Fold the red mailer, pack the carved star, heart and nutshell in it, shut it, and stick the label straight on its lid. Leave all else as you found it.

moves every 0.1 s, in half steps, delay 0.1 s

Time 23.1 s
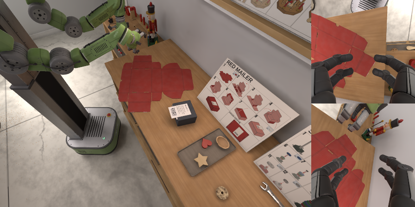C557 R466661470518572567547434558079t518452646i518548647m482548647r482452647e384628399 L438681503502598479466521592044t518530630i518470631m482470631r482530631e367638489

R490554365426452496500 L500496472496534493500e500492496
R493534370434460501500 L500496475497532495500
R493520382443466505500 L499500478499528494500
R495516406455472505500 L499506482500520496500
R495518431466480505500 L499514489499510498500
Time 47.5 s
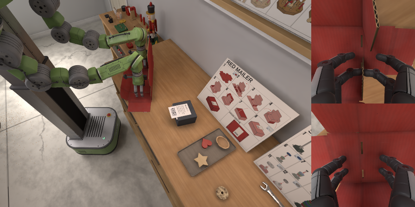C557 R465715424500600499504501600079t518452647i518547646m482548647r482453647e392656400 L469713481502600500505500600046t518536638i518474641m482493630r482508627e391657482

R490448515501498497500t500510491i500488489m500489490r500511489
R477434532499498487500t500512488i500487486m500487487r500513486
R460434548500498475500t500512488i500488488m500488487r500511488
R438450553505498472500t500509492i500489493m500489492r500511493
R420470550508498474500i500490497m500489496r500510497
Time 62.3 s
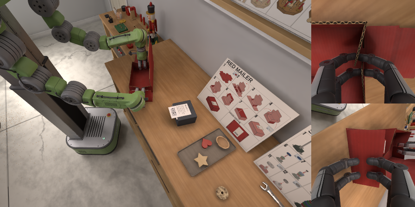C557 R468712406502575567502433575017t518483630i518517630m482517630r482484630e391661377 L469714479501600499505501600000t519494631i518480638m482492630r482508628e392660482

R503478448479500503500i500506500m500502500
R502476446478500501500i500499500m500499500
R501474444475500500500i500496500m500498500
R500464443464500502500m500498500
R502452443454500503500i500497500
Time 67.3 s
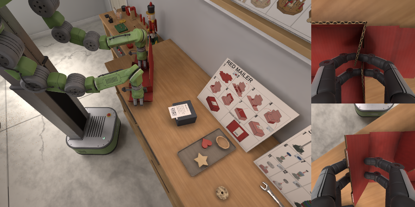C557 R465715399500600500502500600003t518490630i518510631m482509630r482490631e390660390 L469714479501600499505501600000t519494631i518480638m482492630r482508628e392659482

Rt500509493r500515490
Rt500508494r500514491
Rt500508495
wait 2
R502488499496500500500
R502470503491500500500
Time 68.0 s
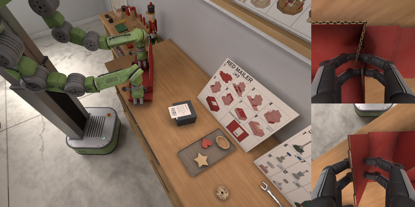C557 R466714400500600501502499600002t519492630i518509630m482509630r482492630e390660390 L469714479501600499505501600000t519494631i518480638m482492630r482508628e392659482

R504462507491500500500
R502462512491500500500
R503464517491500500500r500512493
R503464521491500500500
R503468526491500500500
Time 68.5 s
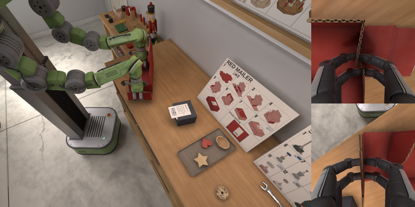C557 R465706403500600494502506600000t519493629i518508630m482508629r482493629e391656393 L469714480501600499505501600000t519494630i518480638m482493629r482508628e392659482

R503472530493500499500
R505474536494498501500
R504476539494498501500
R504480544496500500500t500507496m500486489
R502484545496500500500
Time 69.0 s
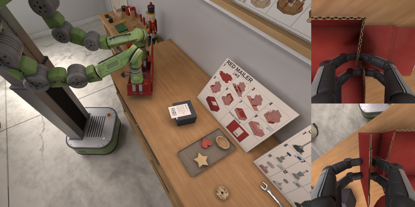C557 R466698410500599486502514599000t519493629i518507630m482507630r482492629e394651398 L469715479501600499506501600000t519494630i518480638m482493629r482508628e392659482

R503488542494500501500
R503492537494500501500
R502496524
R501500511
hold
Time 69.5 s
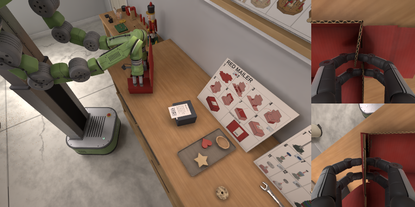C557 R466696419499598481502519598000t519492629i518507630m482507629r482492629e396647404 L469715479501600499505501600000t519494630i518480638m482493629r482508628e392659482

hold
R502500499t500505497i500489492m500489492r500510496
R501500497t500502499i500496498m500496498r500504499
R501502495t500499500i500501500m500501500r500499500
R502502492502500499500
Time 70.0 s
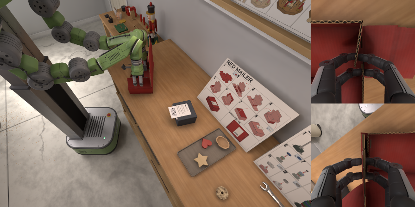C557 R466696419499598481502519598000t519492629i518507630m482507630r482492629e396647404 L469715479501600499505501600000t519494630i518480638m482493629r482508628e392659482

R502500487t500498499i500502499m500502499r500498499
R501498481504500500500t500498499i500502499m500502499r500498499
R500500475t500495500i500506500m500506500r500495500
R499500470505500501500t500495501r500495501
R500498468505500501500m500504501
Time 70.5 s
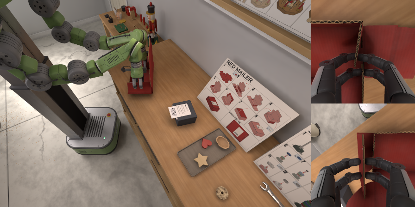C557 R466695414500599484502516599008t519487629i518512630m482512630r482487629e395648401 L469715479501600499505501600000t519494630i518479638m482493629r482508628e392659482

R503488464504500500500t500499501i500502500r500498501
R500472463504500500500
R501458461507500501500
R505468444523500501500
R510490425544500500500
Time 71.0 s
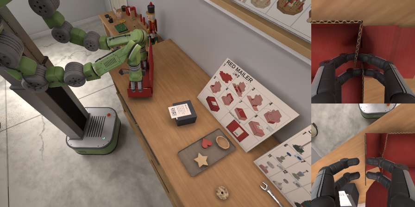C557 R466688404500600492502508600013t519485630i518515631m482514630r482485630e393647395 L469715479501600499505501600000t519494630i518479638m482493629r482508628e392659482

R513520414562500499500
R514548419571500499500
R510588448569500500500
R505614485562500499500
R501604522552500498500
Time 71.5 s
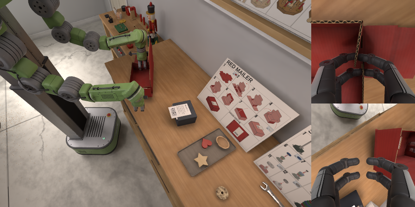C557 R468698388500590543502457590013t519485630i518515631m482514630r482485630e393651375 L469715479501600500505500600000t519494630i518479638m482493629r482508628e392659482

R501574546539500496500
R502540561526502497500
R500518569516502500500
R500504569504500500500
R502498561497500499500
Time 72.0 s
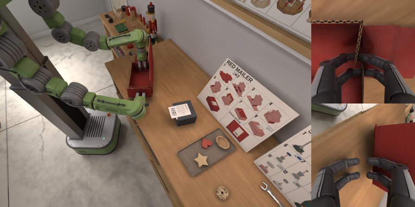C557 R469714402501571571502429571013t519485630i518515630m482514630r482485630e394659373 L469715479501600500505500600000t519494630i518479638m482493629r482508628e392659482

R501498538
hold
hold
Rm500501500
Rm500501501
Ri500501501
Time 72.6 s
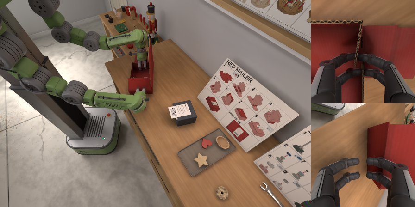C557 R469713408502572570501430572013t519485630i518515630m482514630r482485630e393659377 L469715479501600500505500600000t519494630i518479638m482493629r482508628e392659482

R500502504
hold
hold
Rm500501500
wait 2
R500482509500500500500t500494500i500507500m500508500r500495500
R501462513503500501500t500489500i500514499m500515500r500489500
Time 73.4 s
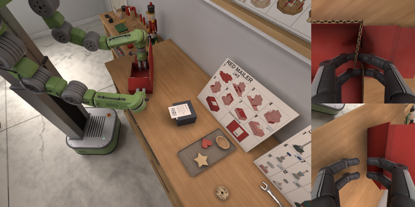C557 R469713408502572570501430572014t519485630i518515631m482515631r482485630e393660377 L469715479501600499505500600000t519494630i518479638m482493629r482508628e392659482

R501452518496500500500t500485501i500521499m500521500r500485500
R501454522487500501500i500516499r500489500
R500464532478500501500t500494501i500506500m500511500
R499474539473500501500i500499501
R500486544473500501500i500497501
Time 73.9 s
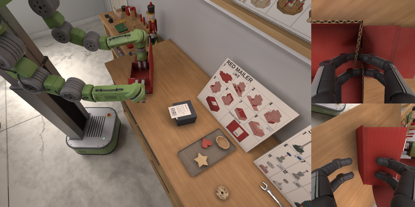C557 R469703413502577563502437577049t519469631i518535630m482535630r482470631e391657380 L469715479501600499505500600000t519494630i518479638m482493629r482508628e392659482

R500498541475498500500t500500499i500497500m500500501
R500518532482498501500m500496500
R502530524491500500500t500499501m500494500r500501500
R501532527501500502500t500502501i500495499m500490499r500503501
R501530534505500501500r500501502
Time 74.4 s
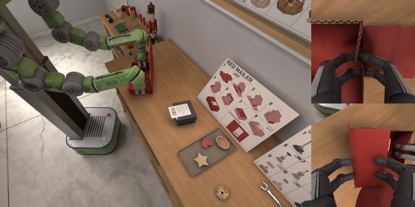C557 R468702421502588548501452588044t519471628i518531630m482535631r482472628e392655387 L469715479502600499505500600000t519494630i518479638m482493629r482508628e392659482

R500528525505500501500t500497503i500497499r500497503
Rt500498502i500498501r500500503
Ri500500502m500500501r500502501
hold
Rt500502500i500499501m500498500r500505499
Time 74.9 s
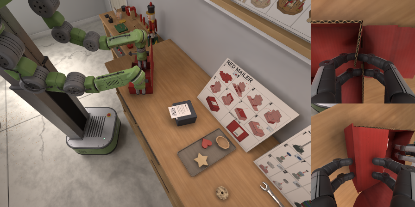C557 R469705425502587549502451587040t519471630i518527630m482527630r482472630e391656388 L469715479502600500505500600000t519494631i518479638m482493629r482508628e392660482

R501510497t500503499i500497500m500495499r500507498
R501516493502498499500
R502518492501498493500t500503499i500494498m500495499r500506499
R503518494499500487500t500502500
R506520494498500485500
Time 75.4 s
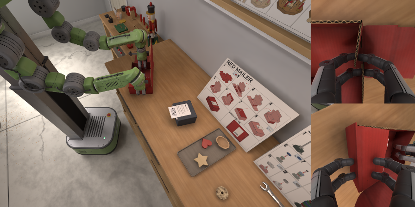C557 R469705425505586550499450586038t519475629i518529630m482526630r482475629e390657387 L469715479502600499505501600000t519494631i518479638m482493629r482508628e392659482

R504520495500500491500
R504520495r500504499
R504520495497500499500
R504502500500500500500 L504502500500500500500
hold
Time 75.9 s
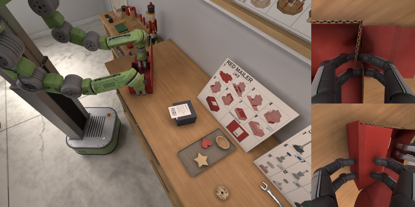C557 R469705424510586551496449586038t519475630i518530628m482524629r482476629e387660387 L469715479502600499505501600000t519494631i518480638m482493629r482508628e392659482

hold
R497506499 L496506498
Ri500494500
L495508499
L487518498502500503500
L477534497501498506500
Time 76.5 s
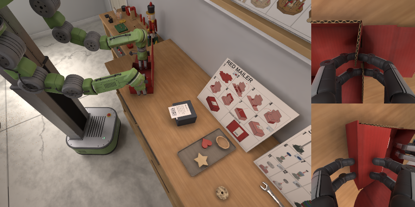C557 R470705424510585551497449586035t519475630i518527629m482522629r482476630e387659387 L470714479502600499505501600000t519494632i518480639m482493630r482508629e392659482

L476540498502498508500
L477540499
R497516499498500497500 L481538499
R495528496496500493500
R494532494496500489500
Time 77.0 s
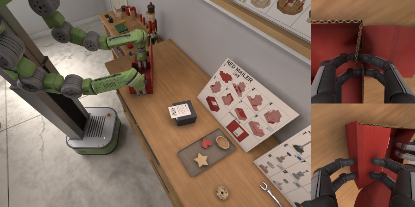C557 R470705424511585551496449586035t519475630i518526628m482522629r482477629e387660387 L469715479501600500504500600000t519494631i518480639m482493630r482508629e392659481

R497534495497498486500
R499538494496498484500 L483538498501502506500
R500538496496500489500
hold
R503502501499500503500 L504502500500500500500
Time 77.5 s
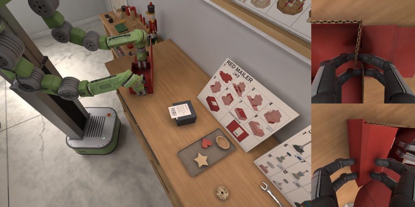C557 R471706424521583551490450586040t519475630i518531624m482522629r482479629e382663387 L469715479501600500504500600000t519494631i518480639m482493630r482508629e392659482

hold
hold
hold
hold
L487522498500500504500
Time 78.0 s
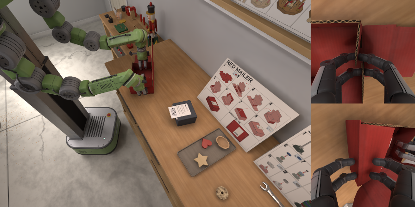C557 R471705424520583551491449586036t519475630i518527628m482522629r482477629e383663387 L469714479502600499504501600000t519494632i518480639m482493630r482508629e392659482

L480536497501502506500
L478538498
R499516498
R498532497496500493500
R498550492493500488500
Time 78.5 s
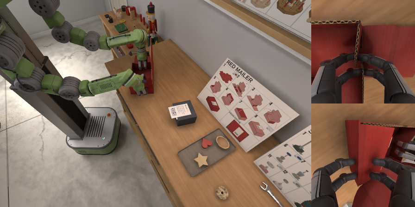C557 R471704424520583551491449586035t519475630i518527628m482522629r482477629e383662387 L469715479501600499504501600000t519493631i518480639m482493630r482508629e392659482

R498554492494500485500
R501552493496500484500
R501554495495500482500i500489506
R501556495492500482500
R503560494492502482500
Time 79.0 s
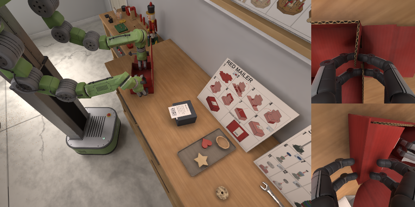C557 R473706423532579552484451585044t519475630i518535621m482522629r482479629e377666386 L469715479501600499504501600000t519493631i518480639m482493630r482508629e392659482

R504564495492502482500 L486538499
R504566495490502483500t500502500i500483508m500498500r500502500
R507572496490502483500t500503499i500482508m500497499r500503499
R509578495489500481500i500481508m500497499r500504499
R511508499499500503500t500502499i500480508m500497499r500504499 L512508500501500502500
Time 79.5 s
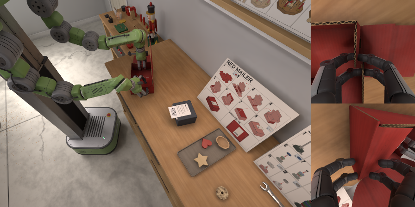C557 R474705423545572553477453585044t519477629i518537619m482520629r482481628e371670385 L467715479502600499504501600000t519493631i518480639m482493630r482508629e392659482

Rt500502500i500479509m500497499
Rt500502500i500482502m500497499r500503499
Rt500500501i500492501m500501501r500497503
Rt500501500i500493499m500500501r500497504
Rt500498502i500501502m500506503r500489507 L495510499
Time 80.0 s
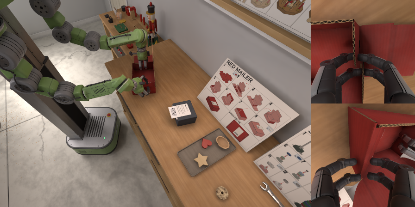C557 R476705422543573553478452585026t519480629i518521629m482517628r482488624e372670385 L470714479501600499503501600000t519493631i518480639m482493630r482508629e392659482

Rt500495501i500505502m500508502r500484507
R496512498r500482508
R498506497i500504501r500490503
Rr500500499
R500504496501498497500
